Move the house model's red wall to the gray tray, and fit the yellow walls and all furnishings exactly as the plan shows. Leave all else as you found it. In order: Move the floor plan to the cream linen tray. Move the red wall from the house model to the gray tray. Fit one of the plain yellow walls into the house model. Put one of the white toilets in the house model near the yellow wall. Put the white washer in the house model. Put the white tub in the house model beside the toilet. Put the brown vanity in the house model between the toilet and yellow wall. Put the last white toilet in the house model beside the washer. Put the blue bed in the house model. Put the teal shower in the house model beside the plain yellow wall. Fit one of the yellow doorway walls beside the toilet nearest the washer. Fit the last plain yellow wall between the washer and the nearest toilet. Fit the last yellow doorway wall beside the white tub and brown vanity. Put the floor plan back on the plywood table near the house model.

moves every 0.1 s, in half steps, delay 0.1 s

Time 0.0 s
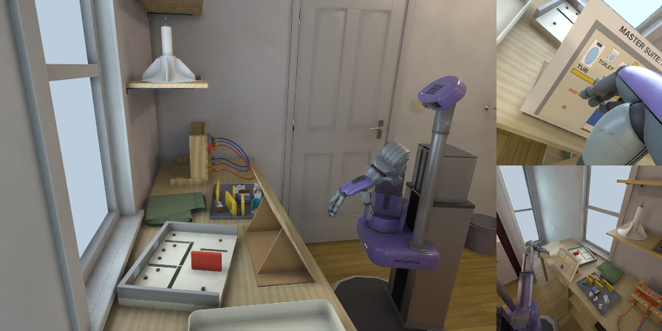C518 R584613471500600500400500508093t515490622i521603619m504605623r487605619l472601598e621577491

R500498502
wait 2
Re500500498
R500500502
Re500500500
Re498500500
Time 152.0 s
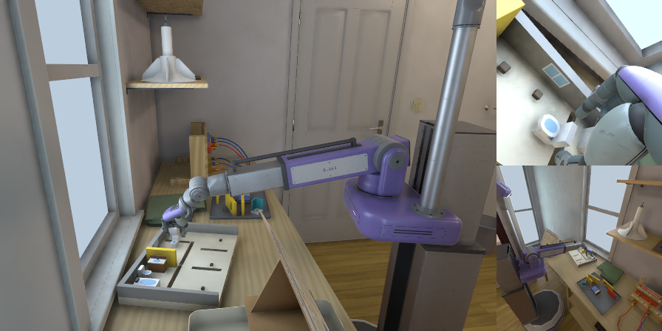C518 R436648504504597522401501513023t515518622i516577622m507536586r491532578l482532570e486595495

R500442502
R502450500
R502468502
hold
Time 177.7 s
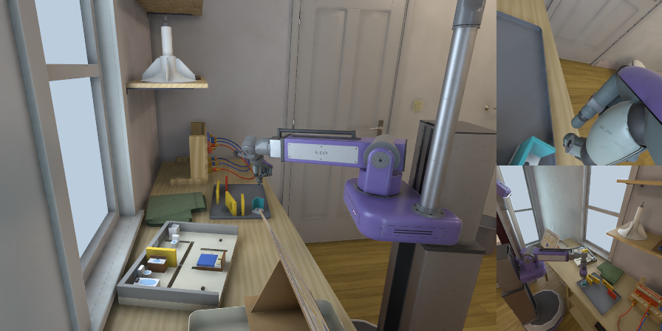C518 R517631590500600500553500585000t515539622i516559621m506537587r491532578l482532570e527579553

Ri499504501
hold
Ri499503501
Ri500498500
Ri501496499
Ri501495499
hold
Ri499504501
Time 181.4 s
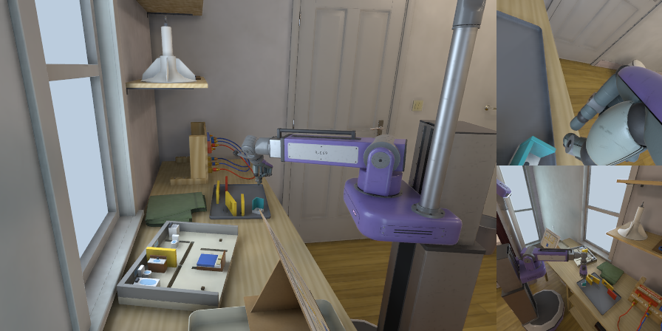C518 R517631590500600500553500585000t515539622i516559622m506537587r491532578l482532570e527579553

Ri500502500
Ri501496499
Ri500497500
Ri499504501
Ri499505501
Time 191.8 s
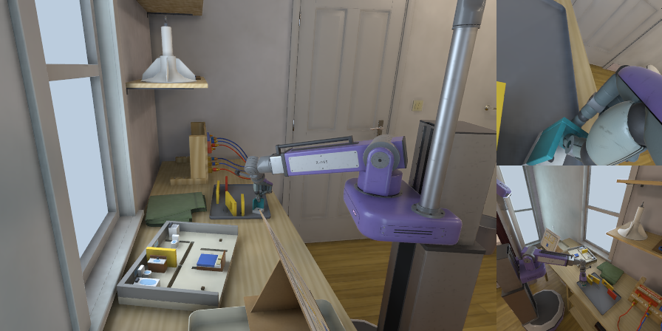C518 R517653591499600500546500589000t515539622i516563622m506537587r491532578l482532570e530597554

Ri501496499
Ri501495499
Rt500504499
Rt500503498i499506501
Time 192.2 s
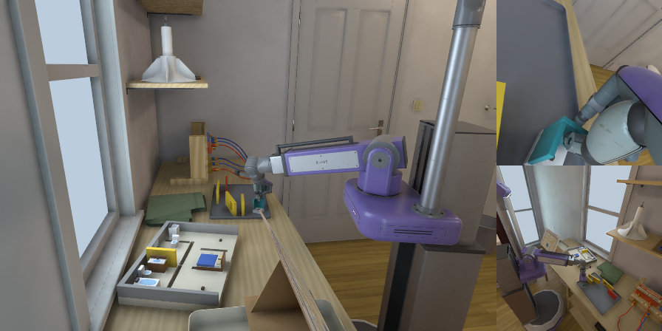C518 R517653592499600500546500589000t515540623i516560622m506537587r491532578l482532570e530597554

Rt500508496i499502500m500498497r500499497l501500498
Rm500498496r500499496l501499496
Rt500506498i500498500m501498496r500499496
Rm501498496r500499496l501499496
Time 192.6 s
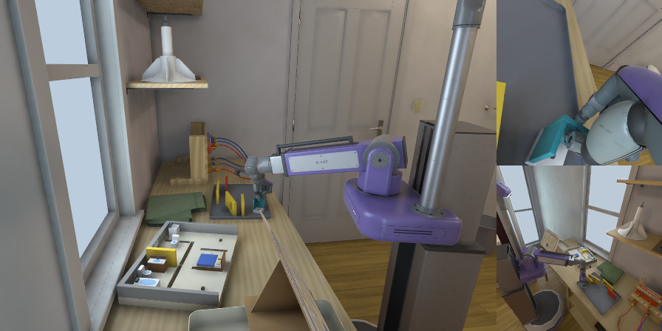C518 R517653592499600500546500589000t516543621i516563622m506537586r491531576l482532567e530597554

Rm501498496r500499496l501499496
Rt499506498i500497499m500498496r500499496
Rt500507498m500498496r500499496l501500497
Rm500498496r500499496
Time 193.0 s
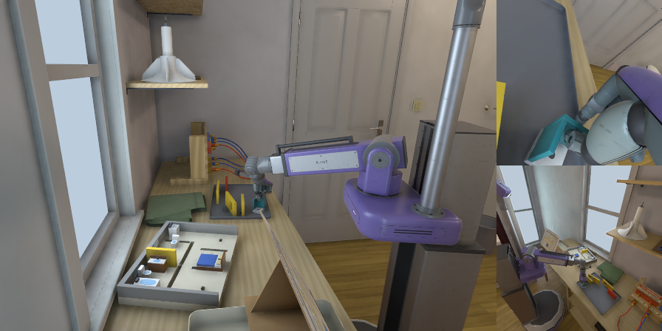C518 R517653592499600500546500589000t516543621i516562622m506537583r492530572l483531563e530597554

R502488500m500498496r500500496
R502470500m500499496
R500444500i500497500r500500497
R500418500t499506498m500498496
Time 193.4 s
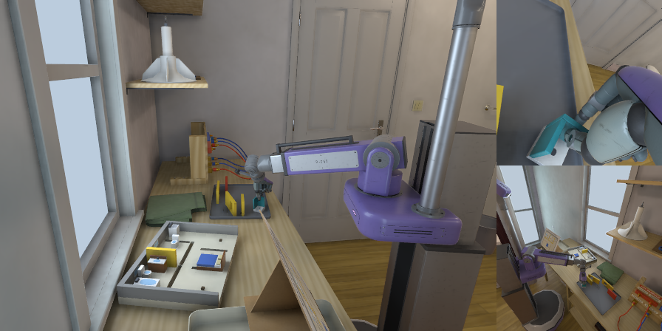C518 R518649591499600500546500589000t516544621i516563622m506536581r492529569l483531561e530592554

R500410500i500496499
R502416500i501495499
R502440500
R500470500
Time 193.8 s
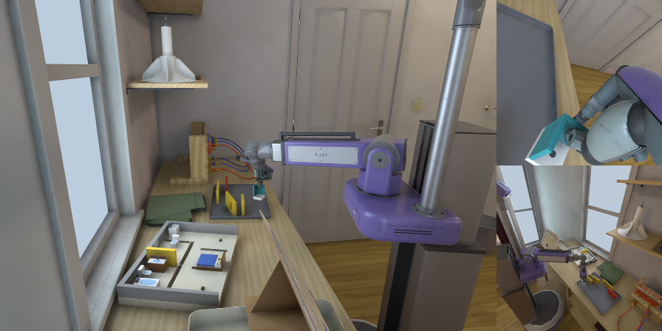C518 R518631591499600500546500589000t516544622i516562622m506536579r492529569l483531560e531579553

hold
hold
R502500502
hold
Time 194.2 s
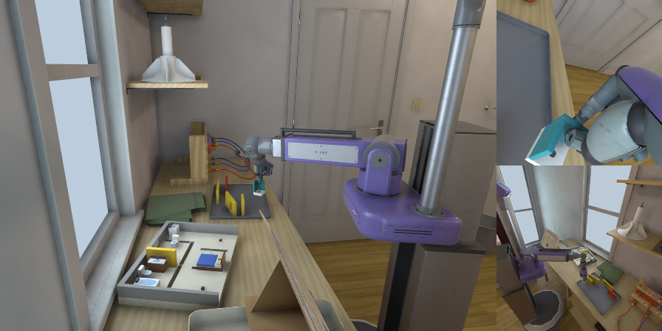C518 R517630591499600500546500589000t516544622i516562622m506535579r492529569l483531560e530578553

hold
hold
R500500500
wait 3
R480494477500490500500
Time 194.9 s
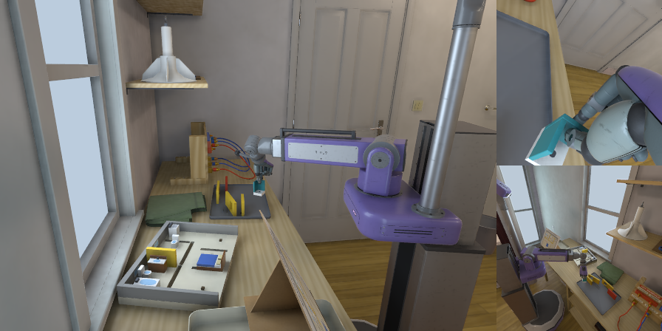C518 R517631591499600500546500589000t516544622i516562622m506535579r492529569l483531560e530579553

R460490452500480500500
R442488430500472500500
R434488420500466500500
R432486418498462502500
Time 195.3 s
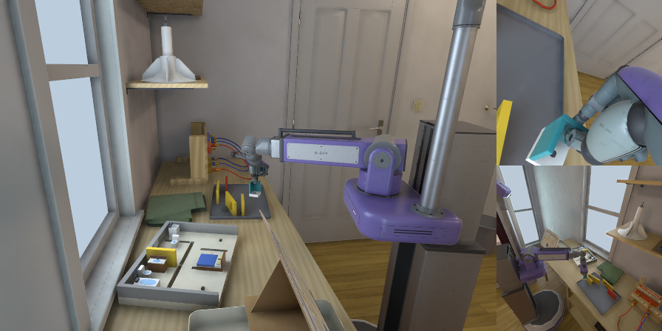C518 R508629581500600500532500595000t516544622i516562622m506535579r492529569l483531560e526577542

R432486420498460502500
R435486423498462502500
R435488425496462503500
R438490429496460503500
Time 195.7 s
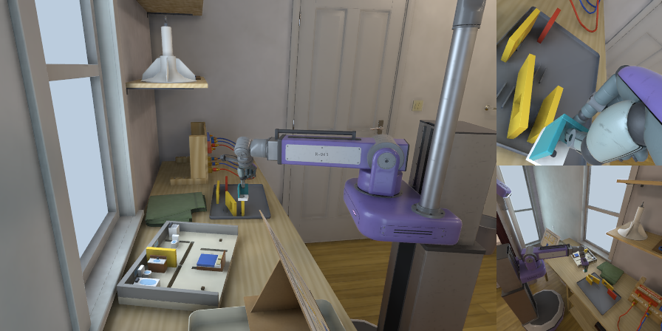C518 R493626563499600499502501600000t516544622i516562622m506535579r492529569l483531560e521575529

R440492429498460500500
R442492430498460500500
R442494432496460503500
R445494434496462503500
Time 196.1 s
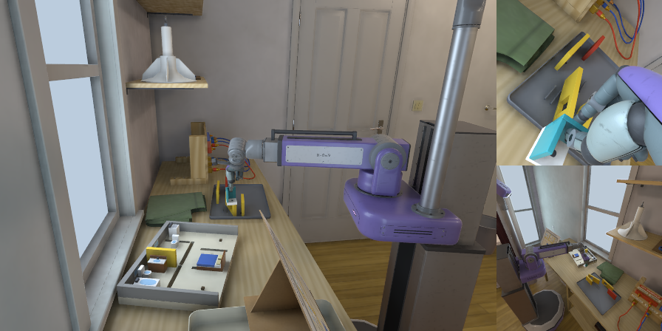C518 R482625550500600499478501597000t516544622i516562622m506535579r492529569l483531560e516574520

R443494434498462502500
R443496434498460500500
R445498436496460501500
R445498436496460503500
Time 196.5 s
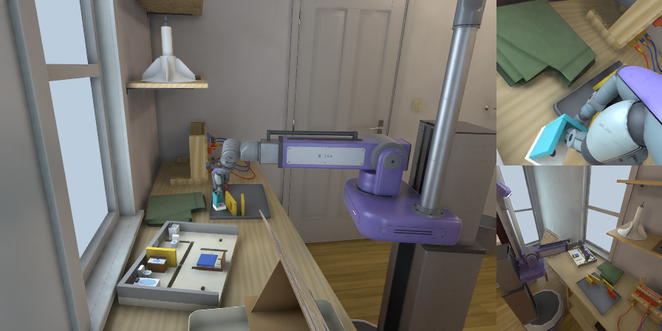C518 R469624534501600497449503586000t516544622i516562622m506535579r492529569l483531560e511573512

R445498434498462502500
R443498434498462500500
R440498433498460500500
R442500432496460501500
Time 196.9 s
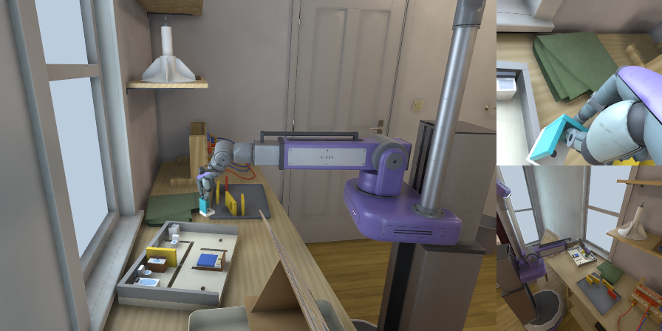C518 R457624520502600497427503568000t516544622i516562622m506535579r492529569l483531560e504573506

R442502430496460501500t500507498m501498497
R438504429498462500500
R436504429498462500500
R435506425498460500500
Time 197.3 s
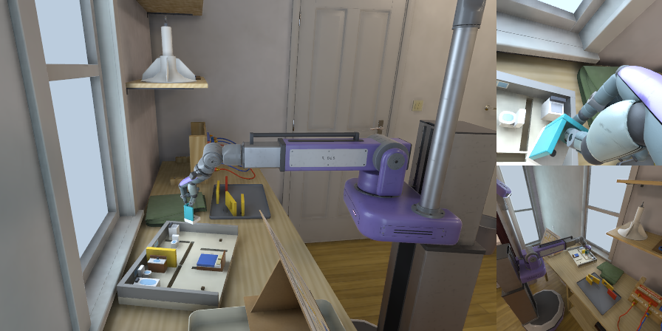C518 R446625507503600497413504549000t516544622i516562622m506535579r492529569l483531560e494574499

R433506422496460501500
R433506422496464501500
R435506425498466502500
R445504436498472502500
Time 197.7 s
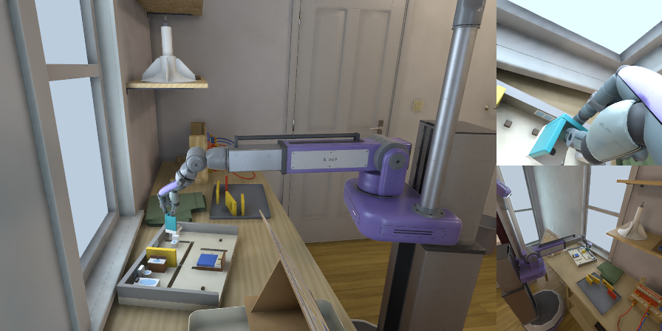C518 R432627491505600497403505524000t517544622i516562622m506535579r492529569l483531560e481575491

R458502452498480500500
R478500475498490500500
hold
R502498502
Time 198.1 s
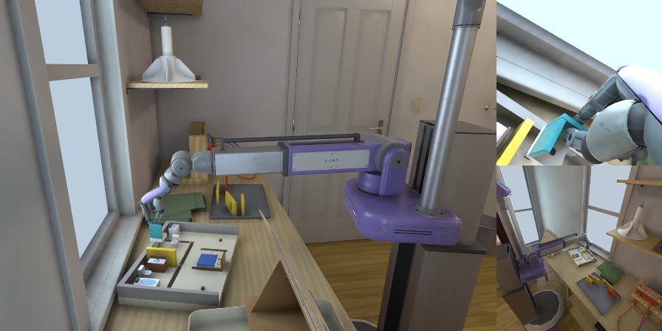C518 R424628482505600497401505512000t517544622i516562622m506535579r492529569l483531560e475576487

hold
hold
hold
hold
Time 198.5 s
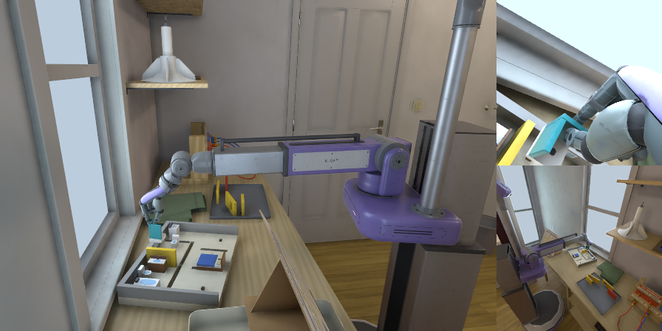C518 R424628482505600497401505512000t517544622i516562622m506535579r492529569l483531560e475576487

R503496504
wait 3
R500522500497496496500
R498546500497494492500
R496562503497496492500
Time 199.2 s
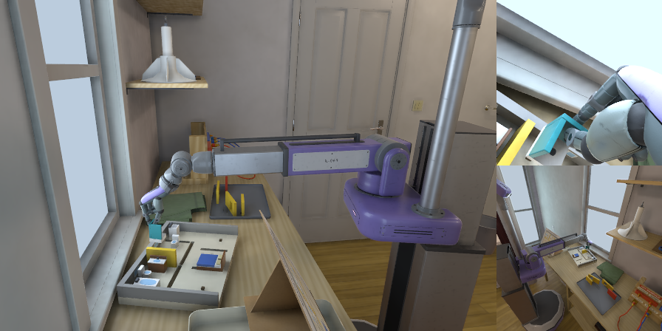C518 R424631482506600496401507510000t517544622i516562622m506535579r492529569l483531560e473579488

R498560502497498496500
R502550502
R502534502
R502516502500500500500
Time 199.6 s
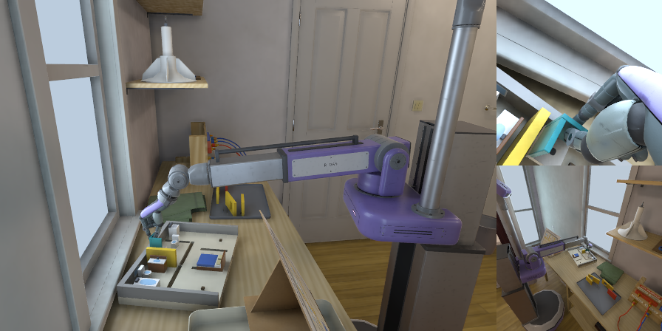C518 R424644482509599495401510508000t517544622i516562622m506535579r492529569l483531560e472588489

R502504502
hold
hold
hold
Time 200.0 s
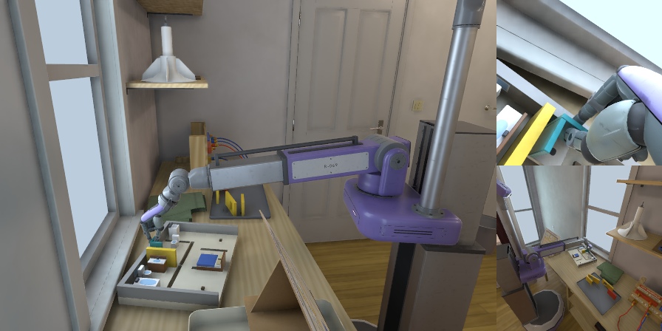C518 R424645482509599495401510508000t517544622i516562622m506535579r492529569l483531560e472589489

R502498502
R503500504
R503502504502498498500
R502504502
R502504500500500500500
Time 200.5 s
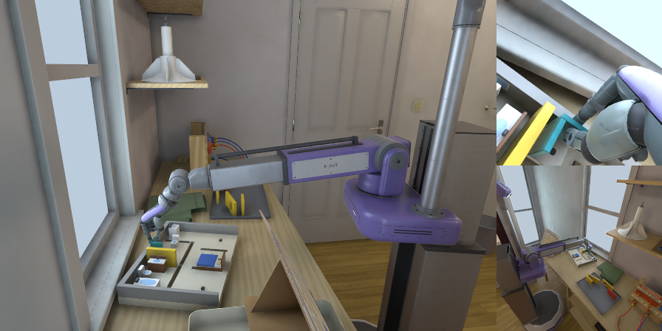C518 R424645482510599495401511508000t517544622i516562622m506535579r492529569l483531560e471590489

R502504502
R502504502
R502504502
R502504502
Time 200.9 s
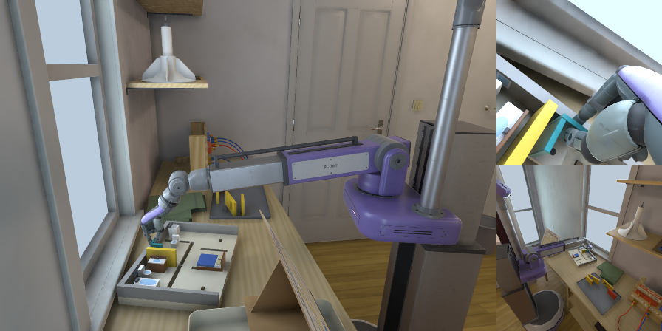C518 R424647482510599495401510508000t517544622i516562622m506535579r492529569l483531560e472591489

hold
hold
R502498502
Rt498507497i500497500
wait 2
Rt499503499i500498500m500499499r500500499
Rt500500501i501500500m500500501r500500501l499500500
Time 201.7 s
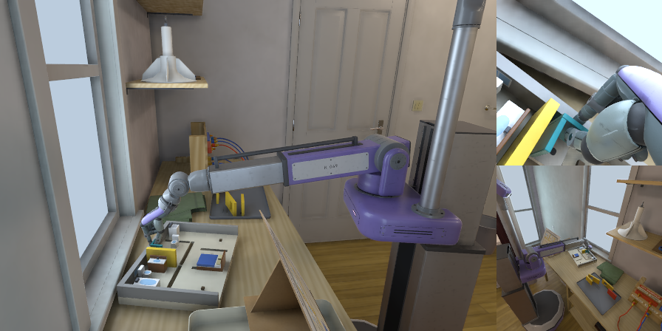C518 R424647482510599495401510508000t516544622i516563622m506535579r492529569l483531560e472591489

Rt500499500i500501500m501500500r499500500l500500499
Rm500500499r500500499l501500500
Rt500500499i500502500m500500499r500500499l501500500
Rt500499500i500502500
Rt500495500i500505500r500500501l500500501
Rt499490500i500507500m500500502r500501503l500500504
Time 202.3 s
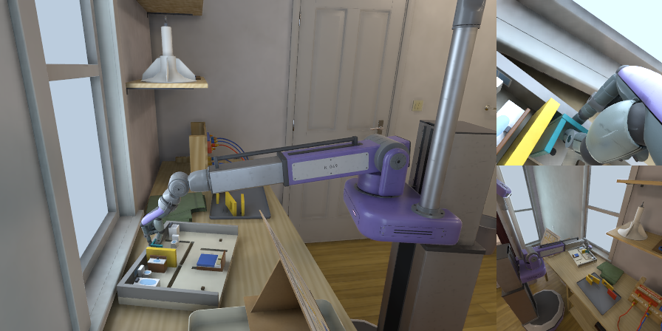C518 R424648482510599495401510508000t517541622i516566623m506536579r492529569l483531560e472591489

Rt498487500i499506500m500501503r500500505l500499505
Rm500501506r500500505l499501508
Rm500500505r500500504
Ri500499500m500500504r500501503
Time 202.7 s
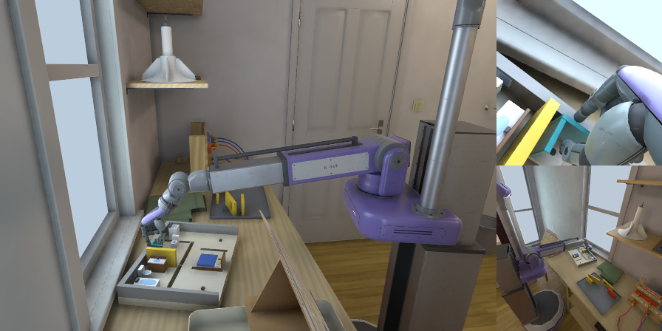C518 R424647482510599495401510508010t515529622i515571623m506536584r492530575l482531567e472591489

Rl500501502
Ri500498500m500500501r499501502l500501502
Ri500498500
Ri500497500l500501502
Ri500498500
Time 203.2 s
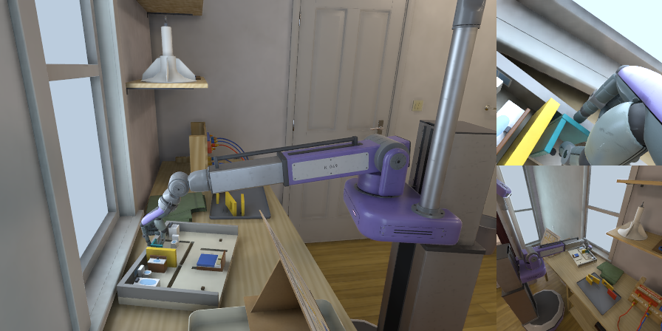C518 R424647482510599495401510508009t515528622i515569623m506536586r491531578l482532570e472591489

R502496502t500497500i500501500
R502484502
R502470502
R502458502
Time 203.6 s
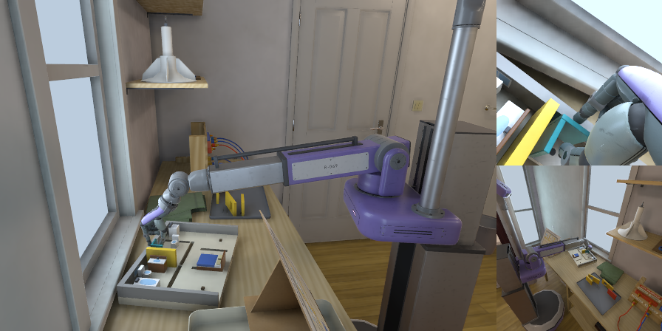C518 R424646482510599495401510508012t515526622i515569623m506536586r491531578l481533570e472589489

R500456502
R500470502
R502488502
R502496502
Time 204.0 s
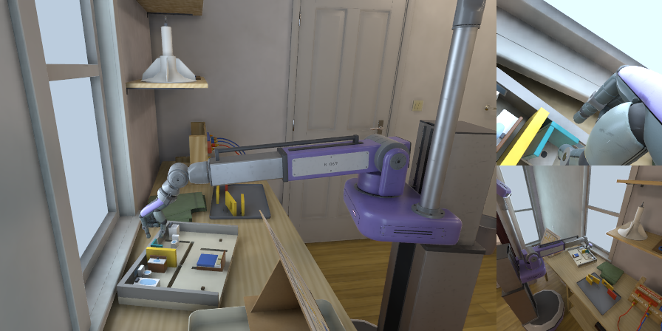C518 R424639482510599495401510508012t515526622i515569623m506536586r491531578l481533570e472584489

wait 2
Rt500499500i500502500m500500501
Rt500492501i501511500m499506511
Rt500479502i503523499m498521527
Rt500471501i507529497m499550535
Rt500475499i507524496m501560526
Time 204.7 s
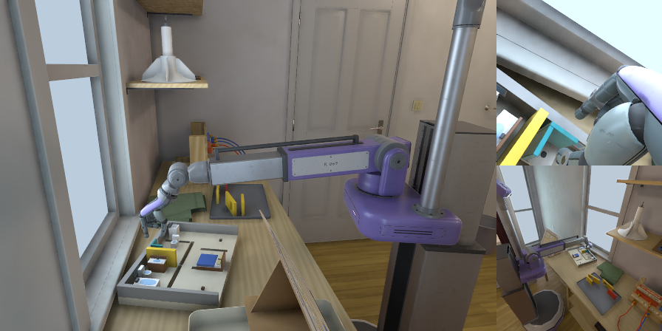C518 R424639482510599495401510508050t515508624i518590622m505556613r491531578l481533570e472584489

Rt500482498i506514497m502542512
Rt500491498m502526500
hold
hold
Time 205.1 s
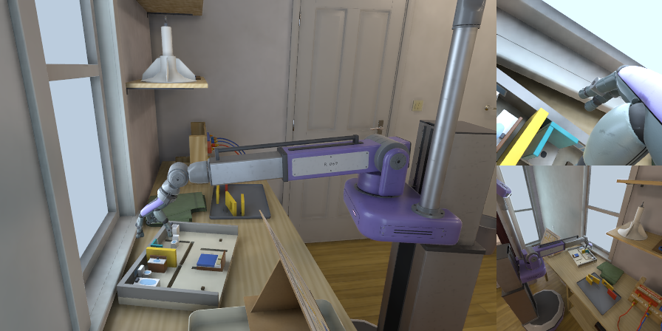C518 R424639482510599495401510508093t515491622i524603619m506601624r491531578l481533570e472584489

R511496531t500503500i500497501m500498500
R518492564t500507500i500494502m500493500
R527490591500498502500t500510500i500491503m500489500
R531490602500496502500t500511500i500489503m500489500
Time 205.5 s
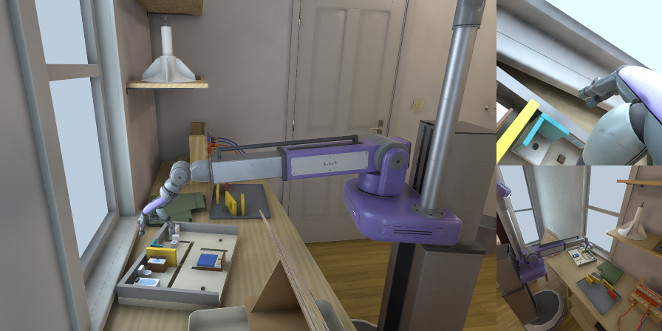C518 R426639490510599495401510508090t515495622i524599620m507600623r491531578l481533570e475584498

R532490606t500511500i500489502m500489500
R532490608502498502500t500511500i500489501m500489500
R532490608502498502500t500510500i500489501m500489500
R532492608500496502500t500508500i500489500m500489500
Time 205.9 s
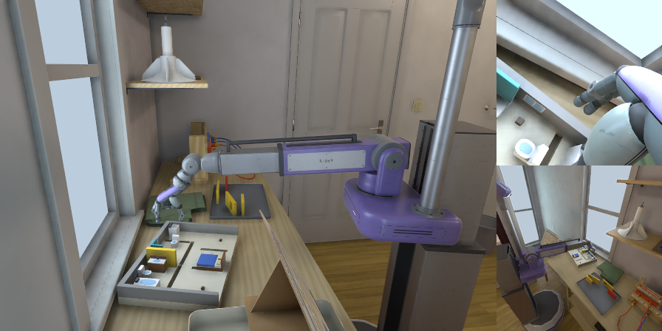C518 R432637512508600496401509506063t515508622i524586623m507586623r491531578l481533570e482583517

R531494606500496502500t500506500i500489500m500489500
R532494608503498504500t500505500i500492500m500489500
R532496608503498504500t500506500i500494500m500492500
R532498608502496502500t500507500i500494500m500494500
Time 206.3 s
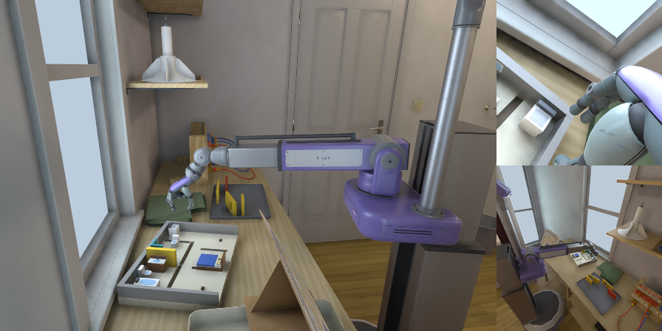C518 R438636534506600497400506504042t515516622i524574623m507572623r491531578l481533570e488582536

R530500609502496502500t500508500i500493500m500495500
R530500607t500508500i500495500
R531500606500498502500t500505500
R532502608500496502500t500505500
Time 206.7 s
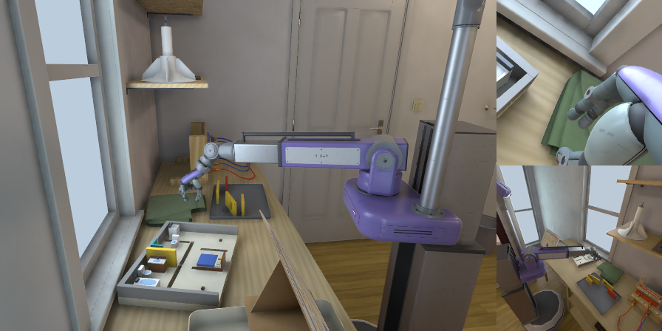C518 R444636556505600498400505501027t515525622i524567623m507566623r491531578l481533570e494583555

R531504606503496504500
R531506606
R531506606502498502500
R532508608500496502500
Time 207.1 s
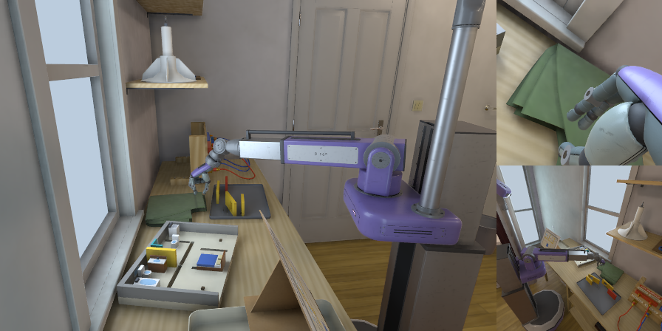C518 R451638581503600499400503499023t515528623i524566623m507566623r491531578l481533570e499584574

R531510606
R531510606502498502500
R531510606502498502500
R531510604502498502500
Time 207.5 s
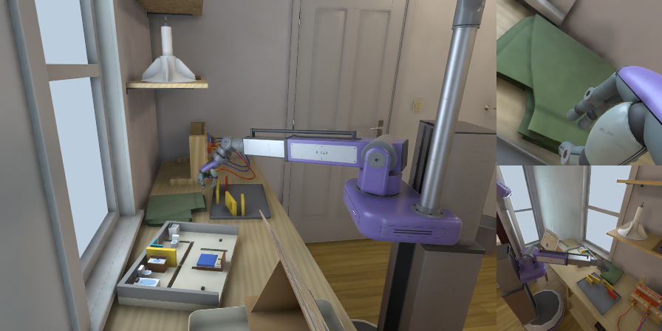C518 R456640601502600499400502497023t515528623i524566623m507566623r491531578l481533570e504587594

R529512603502498502500
R528512597502498502500
R523508579500498502500
R518504560
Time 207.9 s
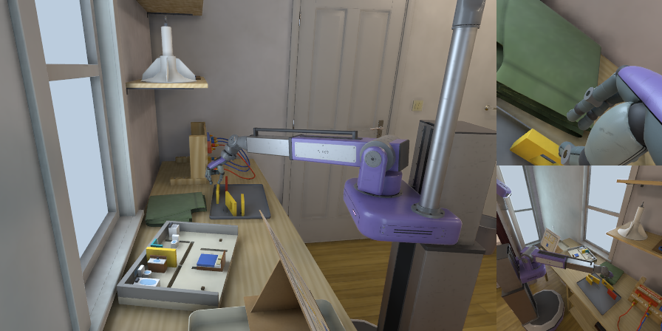C518 R462643623500600499400500495023t515528622i524566623m507566623r491531578l481533570e508589611

R511502533
R506500511
hold
hold
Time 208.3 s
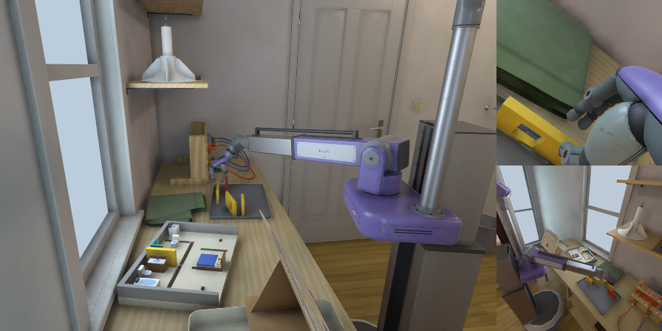C518 R464643627500600500400500495023t515528622i524566623m507566623r491531578l481533570e509590615

hold
hold
R499498496
R499498494
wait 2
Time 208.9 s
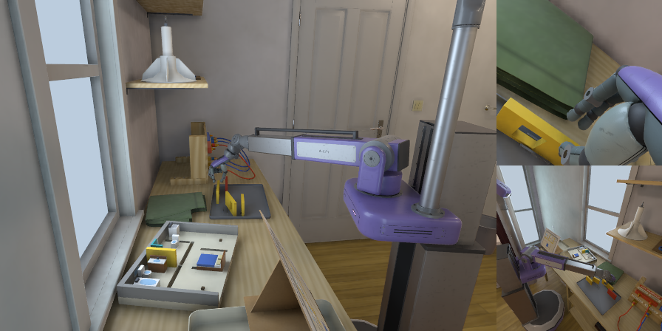C518 R463643627500600500400500495023t515528622i524566623m507566623r491531578l481533570e509590615

hold
R502520500
R502540502
R500544502502500502500
R500534502
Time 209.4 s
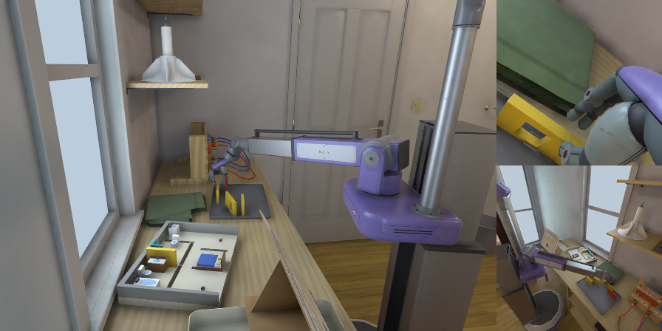C518 R464649627500600500400500495023t515528622i524566623m507566623r491531578l481533570e509596615

R502518500
hold
hold
hold
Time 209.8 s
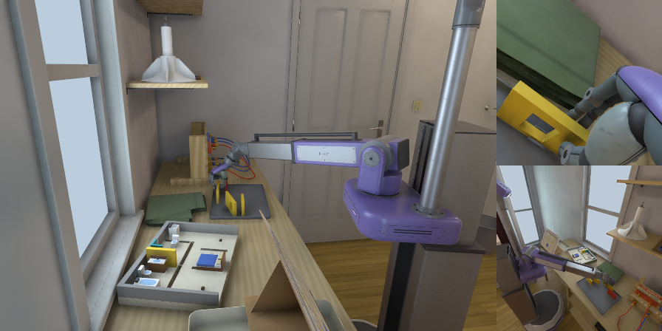C518 R463652627500600501400500495023t515528622i524566623m507566623r491531578l481533570e509598615

Rt500504500i500495500m500495500
Rt500506499i500494499m500494499
Ri500494499m500494499
Rt500505500i500496500m500494500
Rt500504500
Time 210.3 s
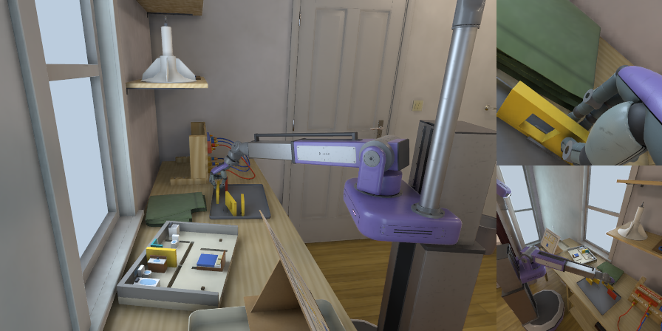C518 R463652627500600501400500495011t515534622i524560622m507559623r491531578l481533570e509598615

Rt500499500m500501500
Ri500497499
Ri500495499
Rt500502500i499500500m500499500
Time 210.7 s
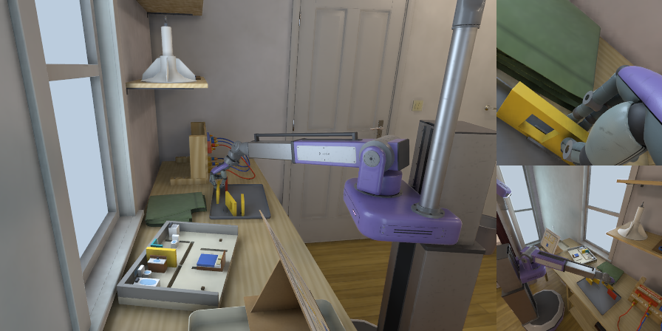C518 R463652627500600501400500495012t515532622i524558622m507561623r491531578l481533570e509598615

Rt500507498i499500500m500496499r500500497l501499499
Rt500508498r501499496l502499497
Rt500506498i500498499l502499496
Rt500504499r500499496
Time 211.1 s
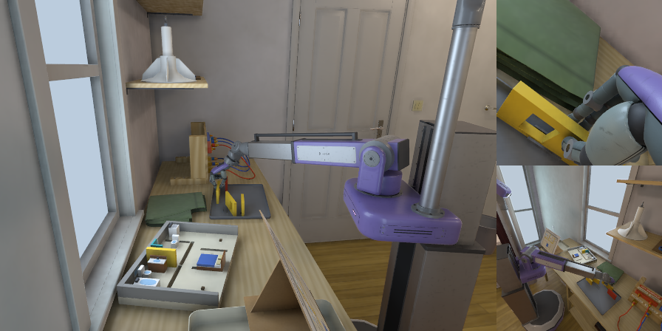C518 R463652627500600501400500495010t515535622i524559622m507559623r492530576l482531568e509598615

Rr500499496l501500497
Rr500499496
R502494498
R502478498
